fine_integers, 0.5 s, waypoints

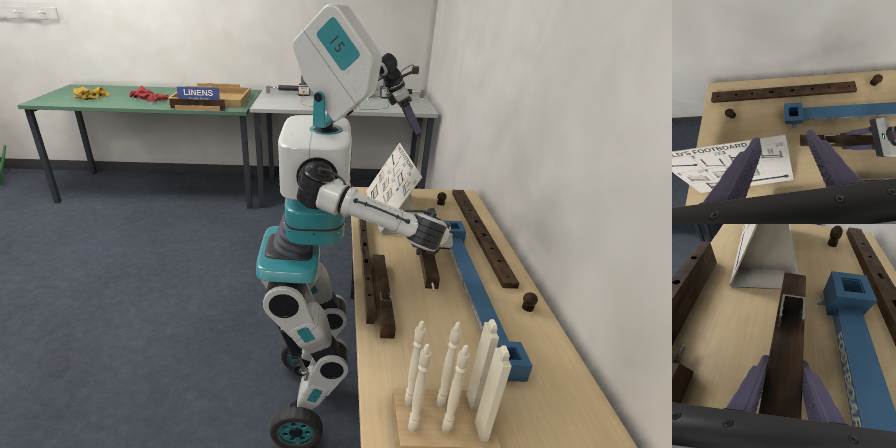R 452 85 64, 5 65 -76, 100 -7 0, 45. L 401 321 471, 50 4 -87, 8 -100 0, 70. Base. Camera 93 -1308 958, 1 87 -49, 100 0 3
45169,8538,6429,-18799,-17524,-6991,4480,40143,32084,47117,-30120,-1265,-8088,6963,0,0,0

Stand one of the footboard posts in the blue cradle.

49895,-6760,16658,-21886,-19965,-2330,3482,40109,32075,47122,-30117,-1265,-8091,6963,-4,0,-1
